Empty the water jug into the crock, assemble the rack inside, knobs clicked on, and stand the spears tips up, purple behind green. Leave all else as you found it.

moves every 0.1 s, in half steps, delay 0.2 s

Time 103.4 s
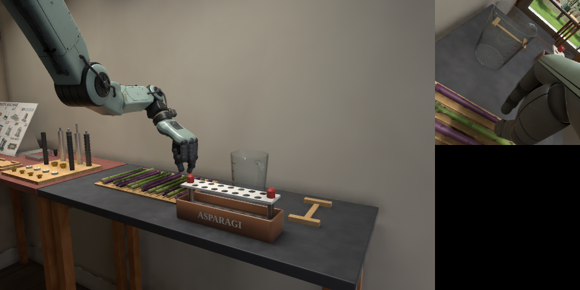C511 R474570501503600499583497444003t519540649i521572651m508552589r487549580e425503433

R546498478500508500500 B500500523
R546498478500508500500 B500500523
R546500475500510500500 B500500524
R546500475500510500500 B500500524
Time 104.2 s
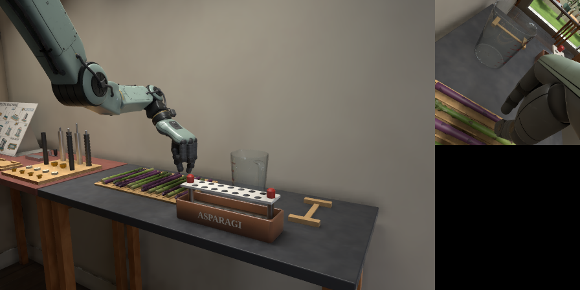C511 R473570501503600498583496444003t519540649i521572651m508552589r487549580e423503434

R549500476500508500500 B500500525
R549500476502510499500 B500500525
R550498477500510497500 B500500525
R551498474499510498500 B500500525
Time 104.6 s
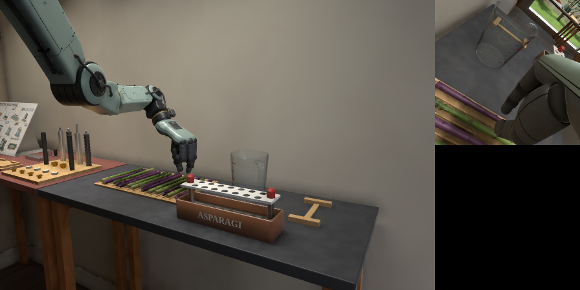C511 R473571502502600498583497445003t519540649i521572651m508552589r487549580e422503433

R551500474500510500500 B500500525
R549500476500510500500 B500500525
R549500476500510500500 B500500525
R551500474500510500500 B500500525
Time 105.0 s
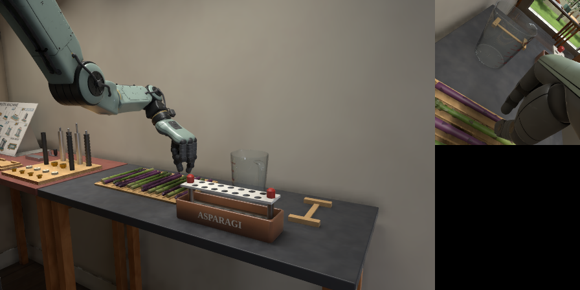C511 R473571502503600499583497445003t519540649i521572651m508552589r487549580e421503434

R551500474499510498500 B500500525
R549500476499510498500 B500500525
R549500476500510500500 B500500525
R551500474500510500500 B500500525
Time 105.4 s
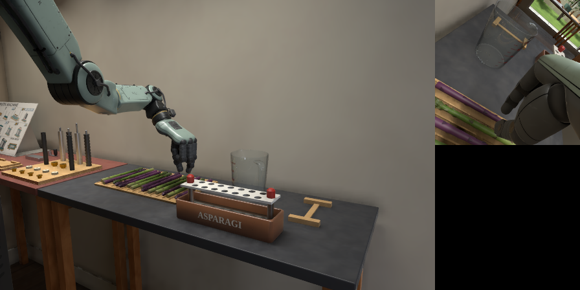C511 R473570502503600498583497445003t519540649i521572651m508552589r487549580e420502434

R551500474500510500500 B500500525
R551500474499510498500 B500500524
R549500476499510498500 B500500524
R549498476500510500500 B500500524
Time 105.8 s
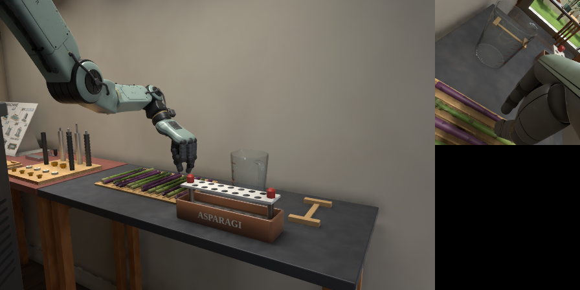C511 R473571502502600498583497445003t519540649i521572651m508552589r487549580e420501435

R549498476502510499500 B500500524
R548500477502510499500 B500500524
R548500477500510500500 B500500523
R548498477499510498500 B500500523
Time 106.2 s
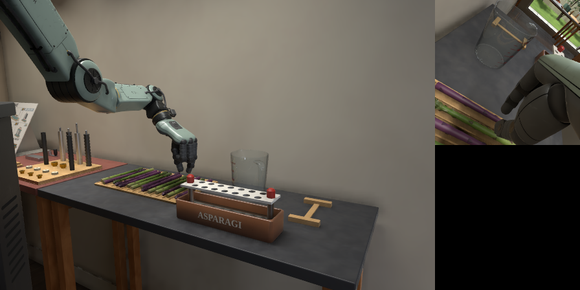C511 R474570501503600499583497444003t519540649i521572651m508552589r487549580e419501435

R548500477499508498500 B500500523
R545500476500508500500 B500500523
R545500476500510500500 B500500522
R546500478500510500500 B500500521
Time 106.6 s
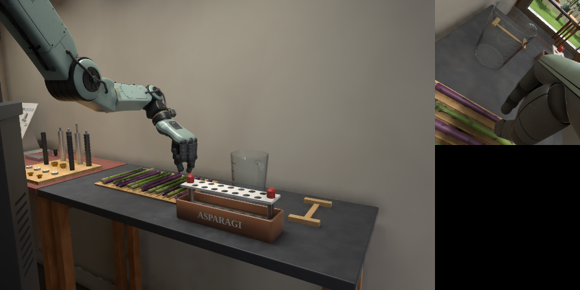C511 R474571501503600498583497444003t519540649i521572651m508552589r487549580e418500435

R546500478500508500500 B500500521
R543500478500508500500 B500500521
R542500479499508498500 B500500521
R542498479499508498500 B500500520
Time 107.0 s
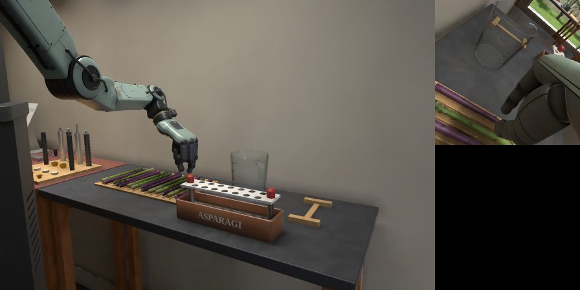C511 R474571501502600498583497444003t519540649i521572651m508552589r487549580e418499435

R542498479500508500500 B500500519
R540500480500508500500 B500500519
R538500481500508500500 B500500518
R538498481502508499500 B500500518
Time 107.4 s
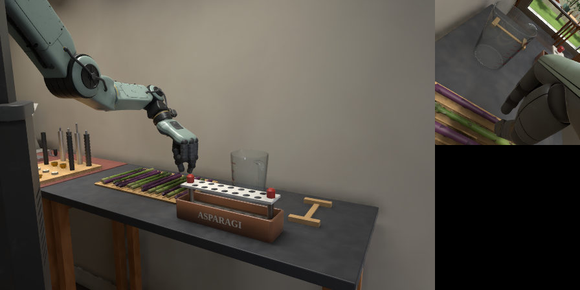C511 R475570501502600498583497444003t519540649i521572651m508552589r487549580e418498436

R538500481500508497500 B500500517
R534500482499508498500 B500500517
R534500482500508500500 B500500516
R534500482500506500500 B500500516
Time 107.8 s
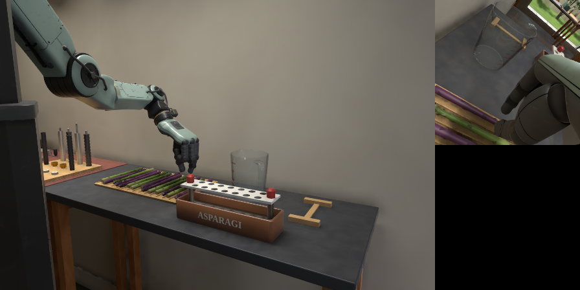C511 R475570501503600498582496443003t519540649i521572651m508552589r487549580e418497436

R532500483500506500500 B500500515
R531498484500506500500 B500500514
R531498484500506500500 B500500513
R529500486500506500500 B500500513
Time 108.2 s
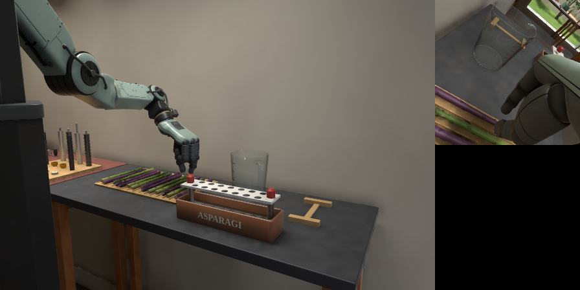C511 R476571500503600498582497443003t519540649i521572651m508552589r487549580e418497436

R526500488500506500500 B500500513
R525500486499506498500 B500500512
R525500486499504498500 B500500511
R523500488500504500500 B500500510
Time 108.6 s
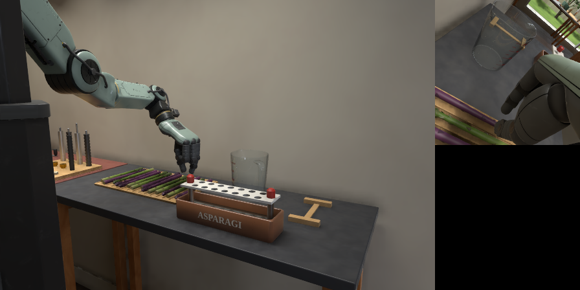C511 R476570500503600498582497443003t519540649i521572651m508552589r487549580e418495437

R523498488500504500500 B500500509
R522500489500504500500 B500500509
R518500491500504500500 B500500508
R517500492500504500500 B500500507
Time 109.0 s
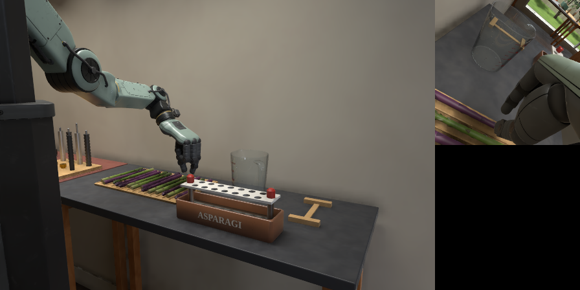C511 R477570500503600498582496443003t519540649i521572651m508552589r487549580e418495437

R517500492502504499500 B500500507
R514500492 B500500506
R511498492500502500500 B500500505
R512498493 B500500504
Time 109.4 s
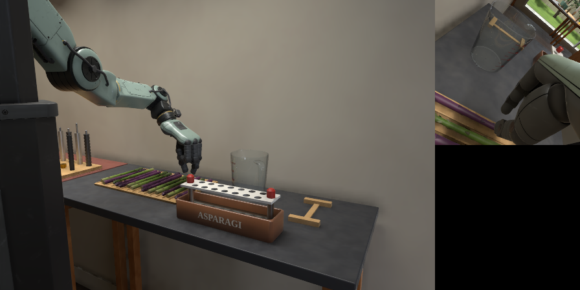C511 R478571500503600499581497442003t519540649i521572651m508552589r487549580e418495436

R511500494500502500500 B500500504
R509500496 B500500503
R508500497500502500500 B500500502
R506500495
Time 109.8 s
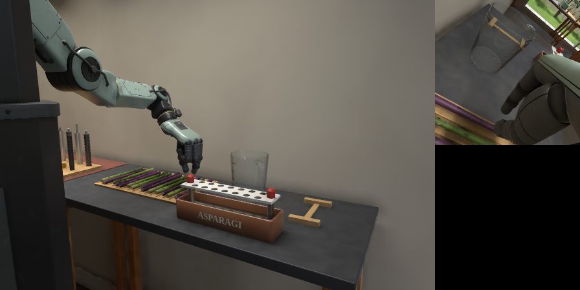C511 R478571499503600498581497442003t519540649i521572651m508552589r487549580e419495436

hold
hold
R502498499 B501500500
R504500495 B503500500
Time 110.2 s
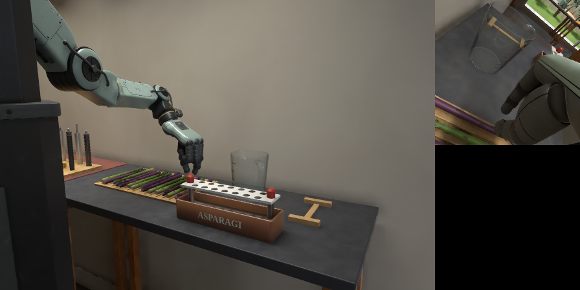C511 R479571499503600498581497442003t519540649i521572651m508552589r487549580e419494436

R505500494 B504500500
R505500494 B505500500
R506500491 B506500500
R509500488 B507500500
